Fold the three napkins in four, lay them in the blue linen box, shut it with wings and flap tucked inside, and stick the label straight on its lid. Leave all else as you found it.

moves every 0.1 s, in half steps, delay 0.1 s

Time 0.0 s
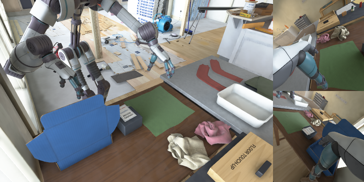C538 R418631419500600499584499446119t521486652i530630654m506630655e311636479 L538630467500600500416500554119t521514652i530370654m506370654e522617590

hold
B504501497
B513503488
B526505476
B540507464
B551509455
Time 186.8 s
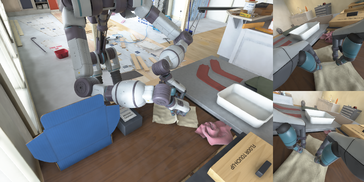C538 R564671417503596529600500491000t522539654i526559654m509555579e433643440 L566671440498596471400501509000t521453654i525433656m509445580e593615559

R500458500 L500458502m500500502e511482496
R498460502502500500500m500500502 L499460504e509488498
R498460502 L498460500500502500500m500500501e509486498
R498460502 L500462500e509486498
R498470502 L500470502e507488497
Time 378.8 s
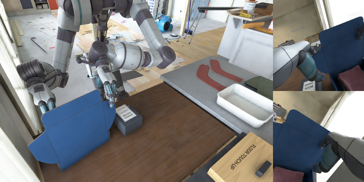C538 R423624358529586459542450424048t521511653i522604654m509554592e369659486 L467627393500591459439533572049t521490653i521394654m509445592e547618490

L485500503
Ri499502500 Li500501501
hold
hold
Ri500501501
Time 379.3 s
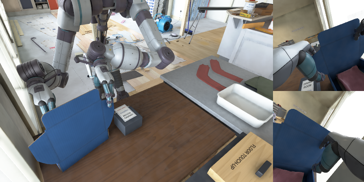C538 R423624358529586459542450424049t521511653i521605654m509554592e369659486 L465627394500591458439533572049t521490653i521394655m509445592e546619490

hold
R497500503 L502492500i500501500e505490495
R493500511 L505478497e508484492
R491500514 L507464495e507480489
R488498516i500499500 L504458499e501484488
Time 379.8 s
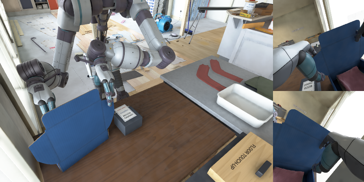C538 R422624359529587459542450424049t521511653i521606655m509554592e369659486 L465624393500591458439533572049t521490653i521395655m509445592e546617489

R489496512 L500456500e499484485
R492496510 L498458502e497484485
R494496507 L498468502e499486487
L500482502
R500500502 L500496500
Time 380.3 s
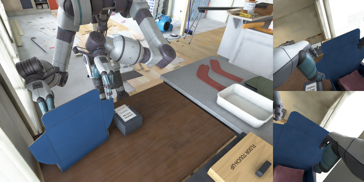C538 R420624362529586459542450424049t521511653i521606655m509554592e367659489 L465615394500591458439533572049t521490653i521395655m509445592e546613486

hold
hold
L494502507504508499500t500498500i500501500
L489506514507516497500t500494500i500505500
L488508518509522496500t500491500i500508500
L488510518509522496500t500489500i500510500
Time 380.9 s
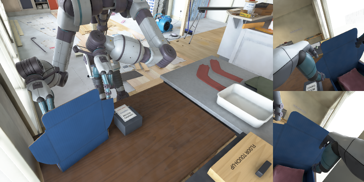C538 R420624362529587459542450424049t521511653i521606655m509554592e367659489 L464615395499592460443532576046t521488653i521396655m509445592e547613486

L486510515509524496500t501489500i501511500
L482510516509524496500t500490500i500505500e520488504
L482514516512526494500t500498500i500505500
L482516516512528494500t500498500i500504500
L482518516512530494500t500501500i500503500
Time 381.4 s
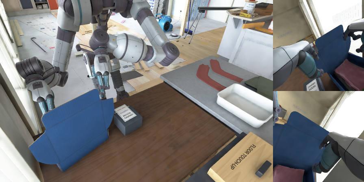C538 R420623362529586459542450424049t521511653i521606655m509554592e367659489 L460618400496595468461528588026t521474653i522408655m509445592e552611487

L480518516512530494500t501495499i501506499m500500498
L480520514512532492500t500498500i500501500m499500500
L479524514510532490500t500498500i500503500e518482500
L479528514507534487500i500498500e518480500
L476532515505534487500m500500501e515482499
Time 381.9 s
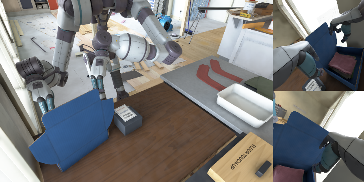C538 R420624362529587459542450424049t521511653i521606655m509554592e367659489 L455623404496598479488521597022t522472653i522413655m508446592e556608488

L477534513505534487500e513484499
L475534511505534487500
L474536508505534487500
L472538508505534487500
L472540508505532487500
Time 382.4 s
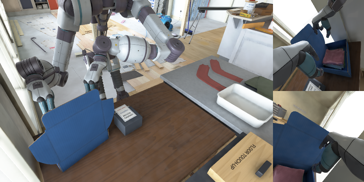C538 R420624362529587459542450424049t521511653i521606655m509554592e367659489 L450631407503598483519516597022t521472653i523412654m508446593e558604487

L474540506505532487500
L476540505503530488500e499482487
L477538503503528488500e497482487
L479538501504526491500
L479538501504526491500
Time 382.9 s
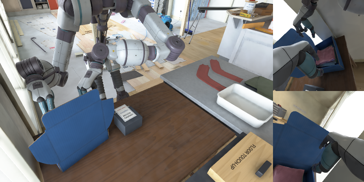C538 R420624362529587459542450424049t521511653i521606655m509554592e367659489 L443641409511598484546510588022t521472653i523412654m508446593e557600484

L480536500504524491500
L480534500502522490500
L480532498504522491500
L484532498504520493500
L490520500501512496500
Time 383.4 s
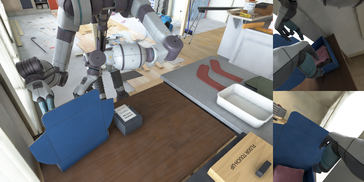C538 R420624362529587459542450424049t521511653i521606655m509554592e367659489 L439651409517597484564502577022t521472653i523412654m508446593e554598481

hold
hold
L500500500
hold
hold
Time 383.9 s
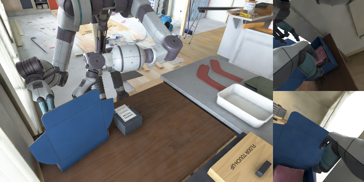C538 R420623362529586459542450424049t521511653i521606655m509554592e367659489 L437653409517597483568500574022t521472653i523412654m508446593e553598480

L500508500
L500518500
L500530500e498508502
L500536500
L500540500500502498500
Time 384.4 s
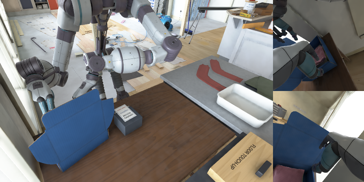C538 R420624362529587459542450424049t521511653i521606655m509554592e367659489 L437657409517597483568500574022t521472653i523412654m508446593e552599480

L500540500
L500532500
L502526500
L502514500
hold
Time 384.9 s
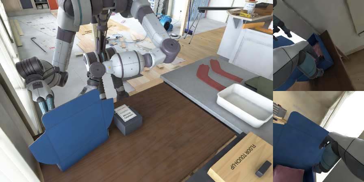C538 R420623362529587459542450424049t521511653i521606655m509554592e367659489 L437666409518597484568500573022t521472653i523412654m508446593e551603482

hold
Lt500499500
Lt500495500i500504500
hold
Lt500496500
Lt500496500i500504500
hold
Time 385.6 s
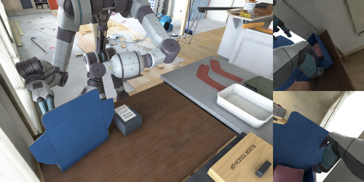C538 R420624362529587459542450424049t521511653i521606655m509554592e367659489 L437666409518597484568500573016t522467653i523415654m508446593e551604482

Lt499497500i500504500
Lt500497500i501504500
Lt500497500i501504500
Lt500496500i500504500
Lt500496500i500504500
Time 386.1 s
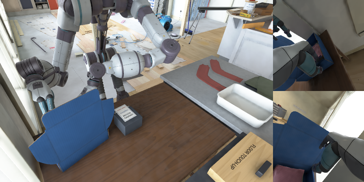C538 R420624362529587459542450424049t521511653i521606655m509554592e367659489 L437666409518597484568500573009t522463653i524421655m508446593e551604482

Lt500496500i500504500
Lt500501500i501504500
Li501504500
Li501504500
Li500504500
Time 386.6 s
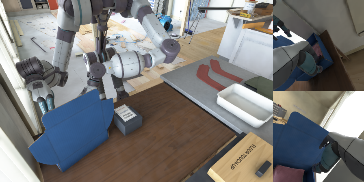C538 R420624362529587459542450424049t521511653i521606655m509554592e367659489 L437666409518597483568500573004t522461653i524427655m508446593e551604482

Li500504500
Li500504500
Li501504500
Lt500498500i500501500
Lt500495499i500503499m500500499
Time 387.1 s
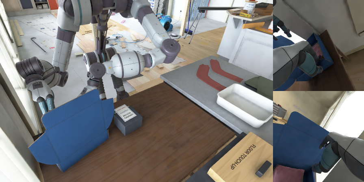C538 R420624362529587459542450424049t521511653i521606655m509554592e367659489 L437666409518597483568500573002t521462653i525432655m508446593e551604482

Lt501491498i501506497m500501496
Lt501491498i502508497
Lm500500496
Lt500492498i501508498m500500496
Lm500500496
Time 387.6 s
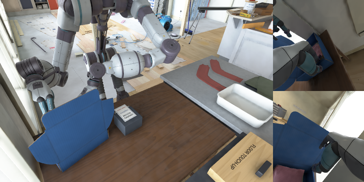C538 R420624362529587459542450424049t521511653i521606655m509554592e367659489 L437666409518597483568500573000t522459653i526433654m508446588e551604482

Lt500492498i501509497m500500496
Lt500491498m501500496
hold
Lm500500496
hold
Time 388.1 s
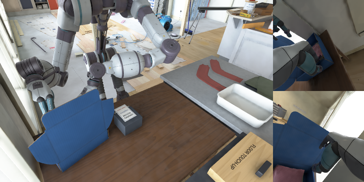C538 R420624362529587459542450424049t521511653i521606655m509554592e367659489 L437666409518597483568500573000t522459653i525434655m509446582e551604482

hold
L504500499500502500500m500498498
L511500498500504500500
L517500498500506500500
L519500498502508500500
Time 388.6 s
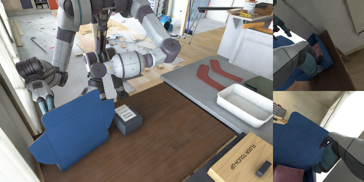C538 R420624362529586459542450424049t521511653i521606655m509554592e367659489 L439666409518597483570500572000t522459653i525434655m509444579e552603482

L523500497502510500500
L527500498500510500500
L529500498500512502500
L527500498500512502500
L527500498500510500500
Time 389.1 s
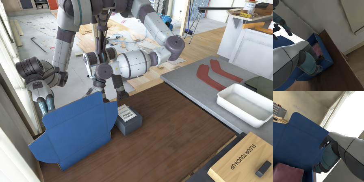C538 R420624362529586459542450424049t521511653i521606655m509554592e367659489 L444666408516597482576500565000t522459653i525433655m509444579e558600484

L521502499500508500500e518478502
L516502500502508500500e516480502
L515500499502506500500
L511502498
hold
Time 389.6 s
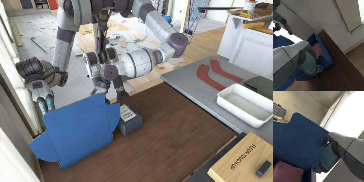C538 R420624362529586459542450424049t521511653i521606655m509554592e367659489 L449666408514597481580500560000t521458653i525433655m509444579e563596485

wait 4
L500504500
hold
hold
L500504500
hold
hold
L500506500
hold
hold
R513494507501494504500t500502501i500501500
R523488515502488509500t500506501i500497500
R533482520502486511500t500509500i500494499
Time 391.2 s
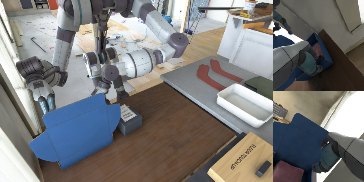C538 R422623363528587460544451425048t521512653i521606655m509554592e367659489 L449666407514597481580500560000t521458653i525433655m509444579e563596486

R534484520504484511500t500511500i500491500e484486470 L500504500
R538484523504482511500t500510500i500490500e485484466
R540482523504482511500t500510500i501489500e482482461
R545482527503480513500t500509500i501489500e481480455 L500506500
R549480527505478513500t500504500i501493500
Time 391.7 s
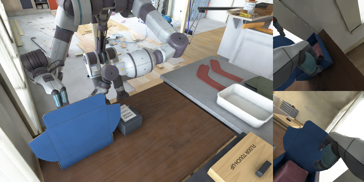C538 R431619369524591466559458431026t521526654i522592655m509554592e362655481 L449666407514597481580500560000t521458653i525433655m509444579e563595486

R553480530505476515500t501502499i501496499m500500499
R555480531505476515500t500499500i500499500m500500501 L500504500
R559480532505476515500t500503500i500496500
R562482532503474515500t500501500i500499500m499500500e504472437
R568482534501474515500t501506499i501494499m500500497 L500506500
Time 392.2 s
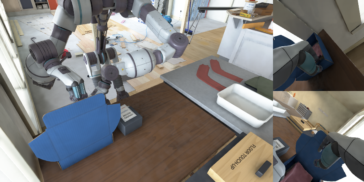C538 R444614377517595473577470443019t521530653i522585655m509554593e358648467 L449666407514597481580500560000t521458653i525433655m509444579e563596486

R575484533501474513500t500502500i500499500m500501500
R573484529501476513500t500502500i500498500
R570486524501478513500t499499501i499502501m500500502
R565488519502478511500t500501500i500499500e536476438
R559492513502478511500t500499500i500501500e539480445
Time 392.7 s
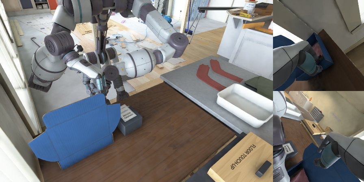C538 R462610385510597476590481461016t521533653i523583655m509555593e362641450 L449666407514597481580500560000t521458653i525433655m509444579e563596486

R550496505502480511500 Lt502492497i501508497
R544498496500484510500t500499500
R542504487500486508500
R541506482501486506500
R540510476499488506500
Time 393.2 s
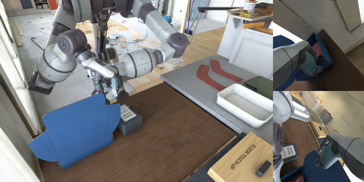C538 R474610384504597478596490475016t521532653i523584655m509554593e370636438 L449666407514597481580500560000t521459652i525434654m509444579e563596486

R534510475499490506500
R522506482499494504500
hold
R500500498
hold
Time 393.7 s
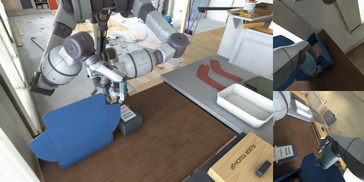C538 R479612380502597477598493480016t521532653i523584655m509554593e376633432 L449666407514597481580500560000t521459652i525434654m509444579e563596486

hold
R500510500
R500518500
R498530500
R498536500
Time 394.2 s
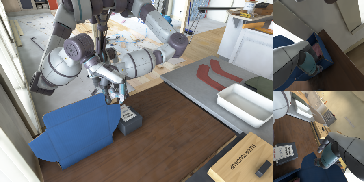C538 R479614380502597477598493480016t521532653i523584655m509554593e375633433 L449666407514597481580500560000t521459652i525434654m509444579e563596486

R498540498e493518523
R498538498e495518523
R498532498
R500522500
R500514500
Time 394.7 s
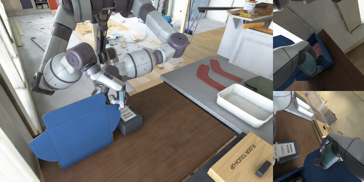C538 R479623380502597477598493480016t521532653i523584655m509554593e373637438 L449666407514597481580500560000t521459652i525434654m509444579e563596486

hold
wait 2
Rt500504500i500498500 L500506500
Rt500505500i501494500
R500500500t500505500
Rt500504500i500496500
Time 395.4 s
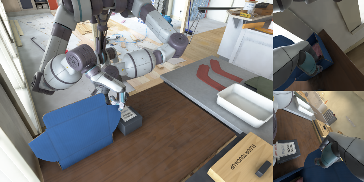C538 R479624380502597477598493480011t522536653i523580655m509554593e372638439 L449666407514597481580500560000t521459652i525434654m509444579e563596486

Rt500504500i500496500
Rt500499500i500501500
Rt500503499i501497499m500500499
Rt500501500i500499500m499500500
Rt500501500i499500500
Rt500503499i500497499m500500498
Rt500508498i501493498m501499496
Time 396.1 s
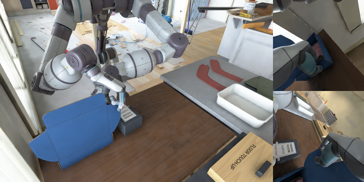C538 R479624380502597477598493480005t522540653i524576654m508554593e372638439 L449666407514597481580500560000t521459652i525434654m509444579e563596486

Ri501493498
Rt500504499i500496499m500500496
Rm500500496
Rt500504499m500500496
Ri501496499m500500496
